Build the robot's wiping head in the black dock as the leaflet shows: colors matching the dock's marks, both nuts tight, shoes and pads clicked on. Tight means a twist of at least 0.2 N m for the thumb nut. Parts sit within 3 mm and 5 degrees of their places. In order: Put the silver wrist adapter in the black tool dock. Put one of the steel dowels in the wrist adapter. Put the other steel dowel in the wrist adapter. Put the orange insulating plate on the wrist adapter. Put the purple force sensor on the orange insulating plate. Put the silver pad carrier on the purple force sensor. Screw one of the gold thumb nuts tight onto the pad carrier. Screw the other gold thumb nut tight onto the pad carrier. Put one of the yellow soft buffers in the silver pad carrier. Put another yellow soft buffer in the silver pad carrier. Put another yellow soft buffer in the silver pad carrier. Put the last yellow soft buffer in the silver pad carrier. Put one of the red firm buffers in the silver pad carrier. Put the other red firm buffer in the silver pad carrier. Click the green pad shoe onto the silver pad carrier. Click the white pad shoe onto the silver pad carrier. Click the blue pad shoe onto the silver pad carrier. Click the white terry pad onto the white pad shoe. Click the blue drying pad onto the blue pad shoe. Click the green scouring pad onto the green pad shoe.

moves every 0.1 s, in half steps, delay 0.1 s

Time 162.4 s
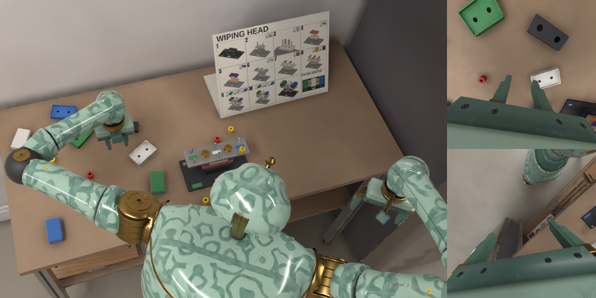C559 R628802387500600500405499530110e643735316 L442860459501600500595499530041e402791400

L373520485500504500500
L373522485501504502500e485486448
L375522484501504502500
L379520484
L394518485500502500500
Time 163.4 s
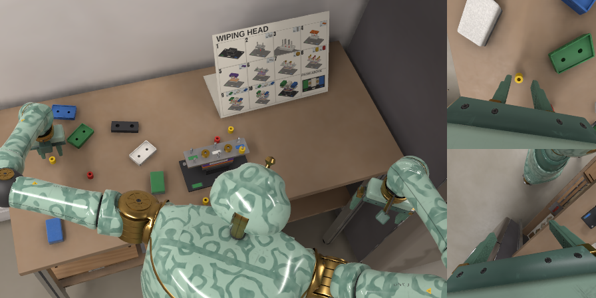C559 R628802387500600500405500530110e643735316 L398867453501600500597499526041e398786386

hold
hold
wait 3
L498516494
L495532489
L496538491
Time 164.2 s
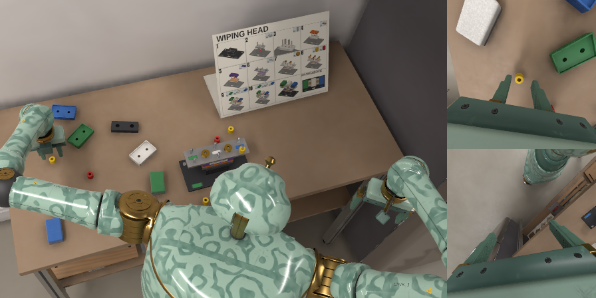C559 R628802387500600500405500530110e643735316 L397871452500600500597500526041e398786386

L498532494
L499520498
hold
hold
L500498500500500500474
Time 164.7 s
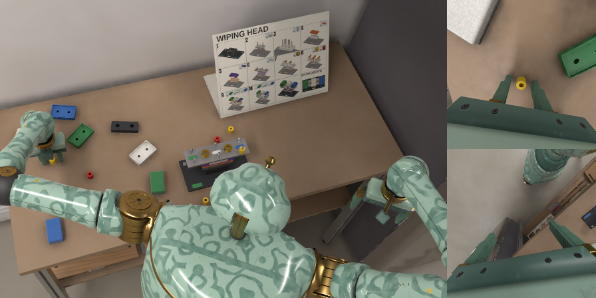C559 R628802387500600500405500530110e643735316 L397875451500600500597500526041e399787387

hold
hold
hold
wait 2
L513476499
L530452499
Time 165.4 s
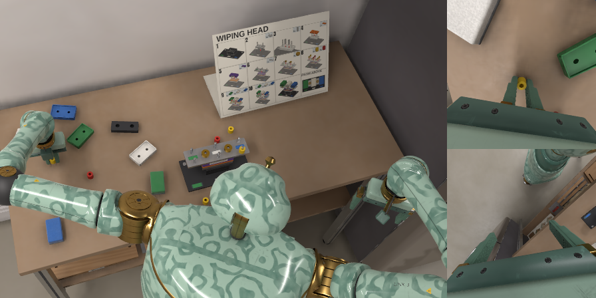C559 R628802387500600500405500530110e643735316 L398874451500600500597500526018e399786387

L565444500
L595450500500498500500
L617458502
L626464501e505508522
L628468502497498499500e507516538
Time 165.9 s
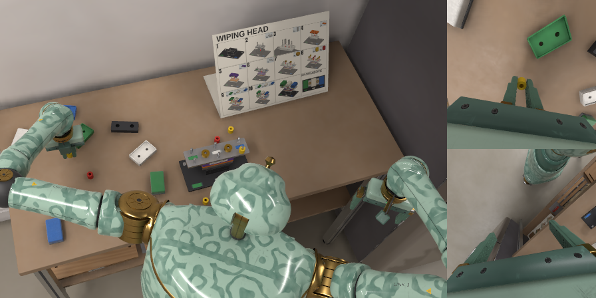C559 R628802387500600500405500530110e642735316 L422861452500600501596500526018e399785387

L627470500e509522548
L628468502499498498500
L627470500499498498500
L627468500500498500500
L628468502500498500500
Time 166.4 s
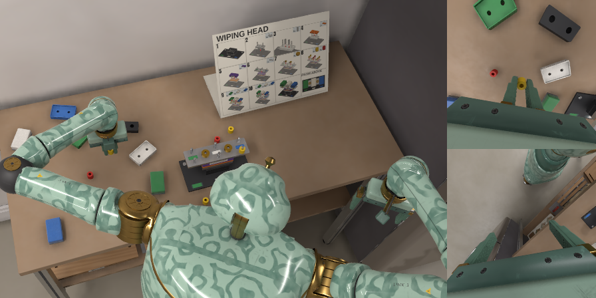C559 R628802387500600500405500530110e642735316 L451854452500600500596500528018e403791402

L626468503
L626468501499498498500
L626470501499496498500e576514601
L626470501
L622472502500498500500
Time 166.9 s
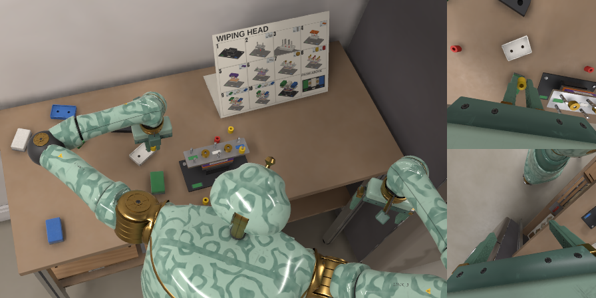C559 R628802387500600500405500530110e642735316 L487845453500600500595500531018e420797428

L612478500
L586494500
L558506498
L528508499
hold
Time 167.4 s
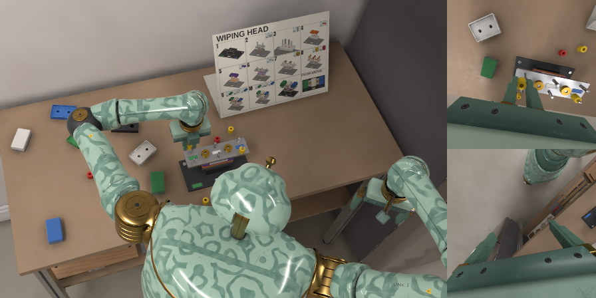C559 R628802387500600500405500530110e642735316 L507844453500600500595500531018e437797441

hold
hold
hold
L500500500
L499502503
L500506504
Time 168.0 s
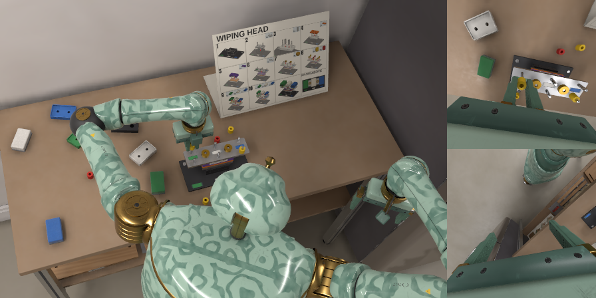C559 R628802387500600500405500530110e642735316 L507844453500600500595500531018e437797440

L499508503500498500500
L500510500500496500500
L500508500500484500500
L500504500500470500500
L500502500500460500500
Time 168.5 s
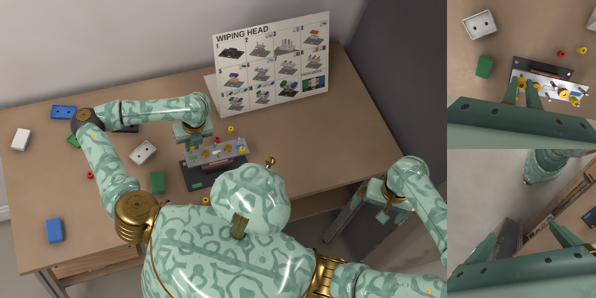C559 R628802387500600500405500530110e642735316 L507846454500600500592500538018e437798440

L499502498500458500500
L499502498500460500500
L499502498500460500500
L499502498500460500500
L497502499500460500500
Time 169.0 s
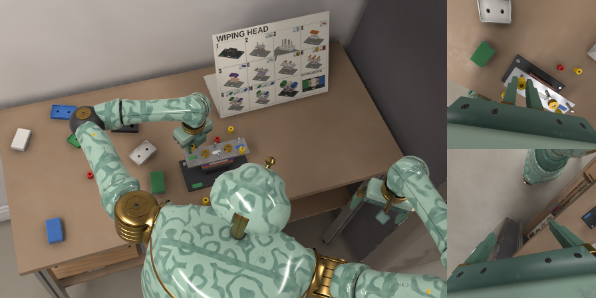C559 R628802387500600500405500530110e642735316 L507847454500600500570500572018e436796440

L497502499498460501500
L497504499498460501500
L499504498500460500500
L499504498500464500500
L499506498500478500500
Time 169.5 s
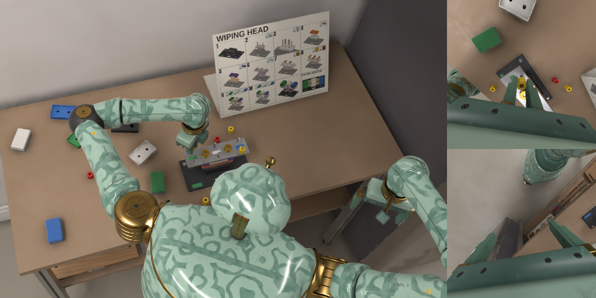C559 R628802387500600500405500530110e642735316 L507848454500600500540500591018e436794440

L497510499
L497512499
L500512500
L500512500
L499512498
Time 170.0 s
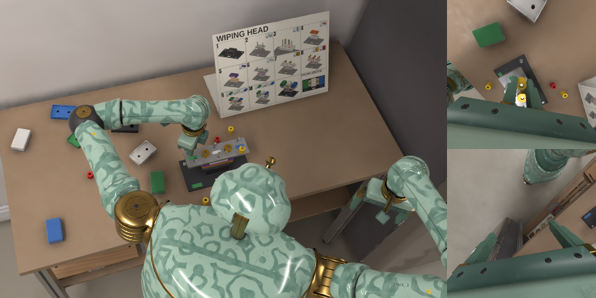C559 R628802387500600500405500530110e642735316 L507851454500600500537500593018e436796440

L499510498
L500510500
L500510500
L500506500
hold
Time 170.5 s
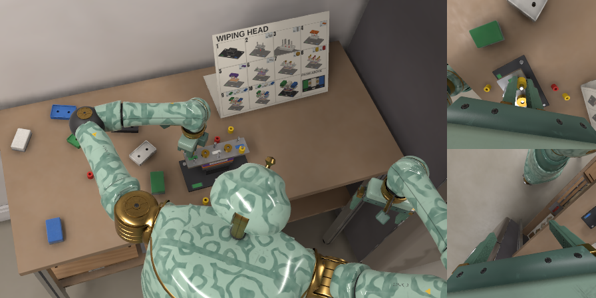C559 R628802387500600500405500530110e642735316 L507853454500600500537500593018e436797440

hold
L500504500500500500510
L500504500500500500509
hold
hold
L500486500
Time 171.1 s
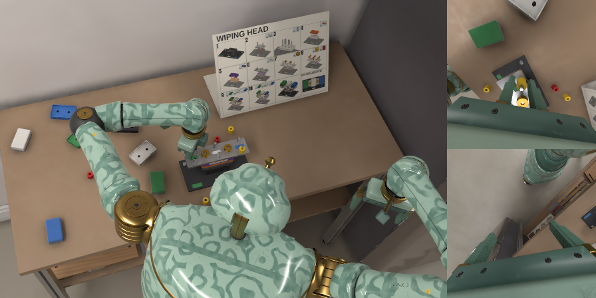C559 R628802387500600500405500530110e642735316 L507854454500600500537500593027e436797440

L499462498
L502450516
L511456543500502500500
L528480569500506500500
L548510582500508500500
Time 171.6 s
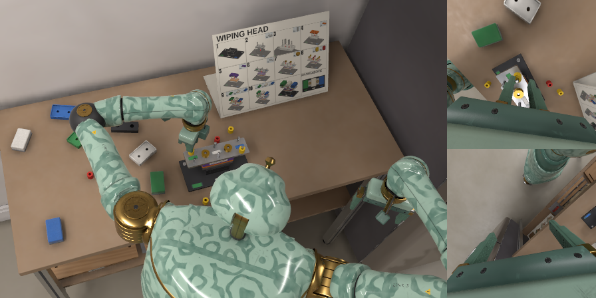C559 R628802387500600500405500530110e642735316 L510845462500600500539500592027e440793443

L565532581500508500500
L576538575501508497500
L582538570501508497514
L585540567502508499500
L583544561504508498500
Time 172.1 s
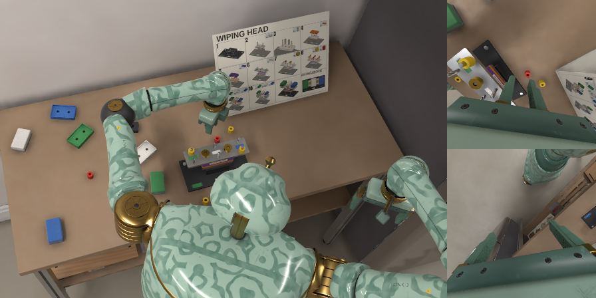C559 R628802387500600500405500530110e642735316 L527853480500600498545501589040e464800450

L576550553504508498500
L555552540504506498500
L533548523504504498500
L513536510
L503518503
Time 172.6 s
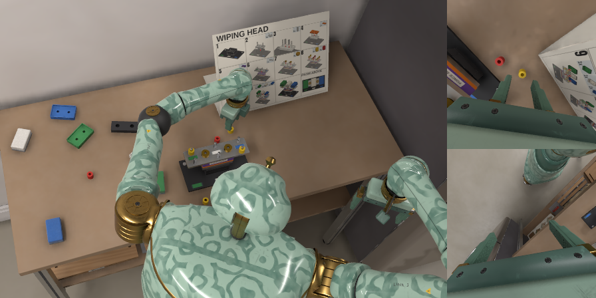C559 R628802387500600500405500530110e642735316 L541865490500600499550501587041e482807449

hold
hold
L500500500500500500500
hold
hold
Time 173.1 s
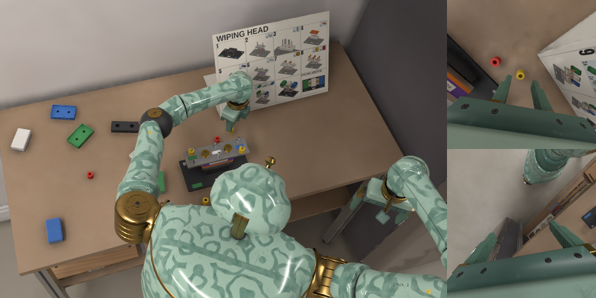C559 R628802387500600500405500530110e642735316 L541867490501600500550500587041e482807449

L497516497
L496534495
L497542497
L499536498
L499522498
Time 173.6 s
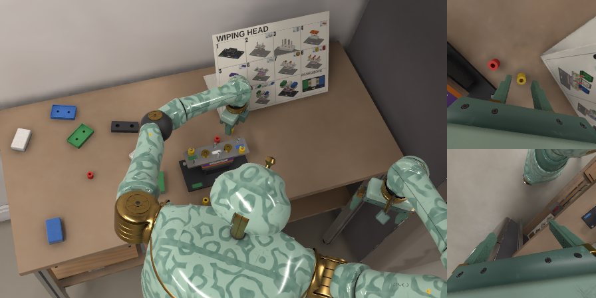C559 R628802387500600500405500530110e642735316 L541873490500600500550500587041e482811448

hold
hold
L500498500502502499474
hold
L500498500500500500500
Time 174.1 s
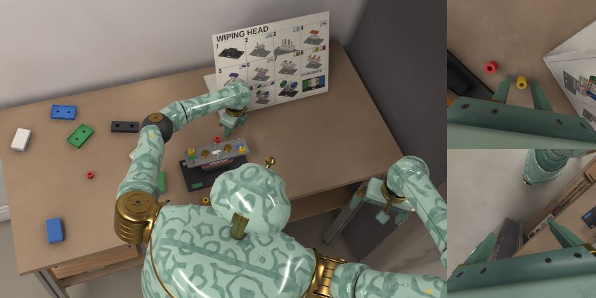C559 R628802387500600500405500530110e642735316 L541875490501600500551499586018e482812448

hold
hold
hold
L499472498
L498444496
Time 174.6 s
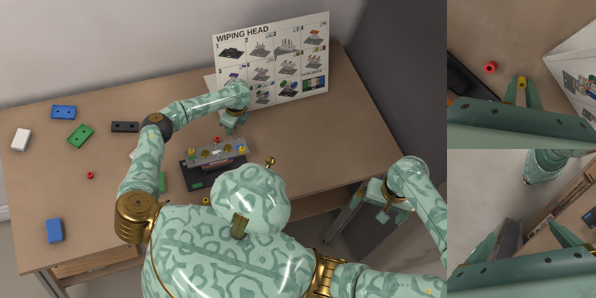C559 R628802387500600500405500530110e642736316 L541872490501600500550499586018e482811448

L500412489500498500500
L502396480501496502500
L507394458501494502500
L510404435498494501500
L511426416498494501500
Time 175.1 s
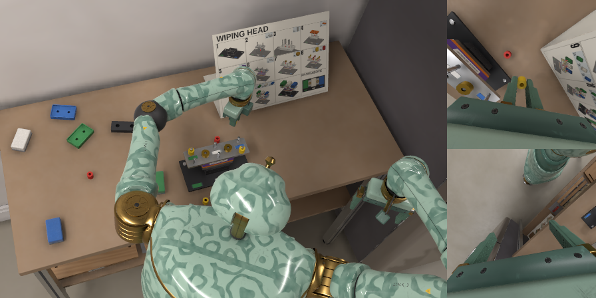C559 R628802387500600500405500530110e642735316 L542849482500600501547499588018e476798451

L513452409
L510484423496496502500
L509502447
L504508472
hold
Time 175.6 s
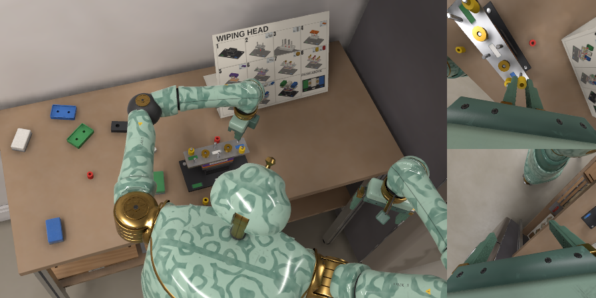C559 R628802387500600500405500530110e642735316 L544844466500600500545500589018e474793451

hold
hold
L500500500
L501502502499500498500
L502506504
L501508502
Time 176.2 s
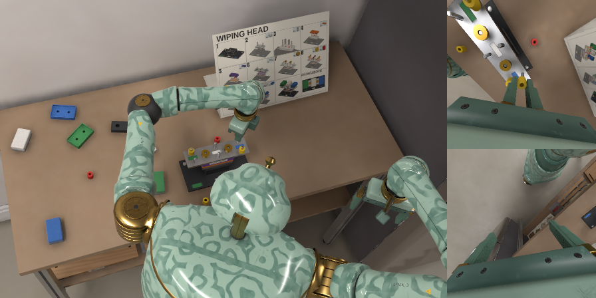C559 R628802387500600500405500530110e642735316 L544845466501600499545500589018e474794451

L500508500500508500500
L499504498500524500500
L499502498500536500500
L499502498500540500500
L500502500502542499500
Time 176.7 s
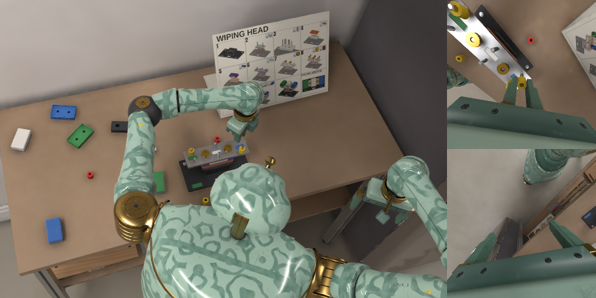C559 R628802387500600500405500530110e642735316 L544846466500600499563500578018e474796451

L500504500502542499500
L499504498500540500500
L499502498500538500500
L500502500500540500500
L500502500500540500500
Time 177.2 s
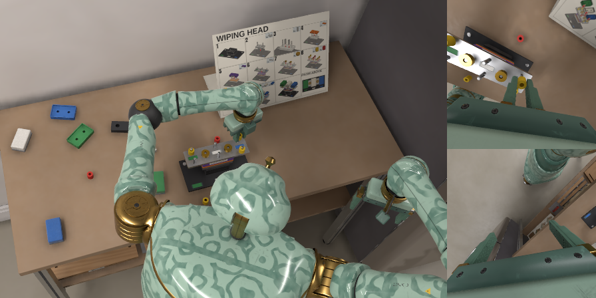C559 R628802387500600500405500530110e642735316 L544847466500600499587500550018e474800451

L500502500500540500500
L500502500502540499500
L500504500502530499500
L500508500
L500512500500504500500
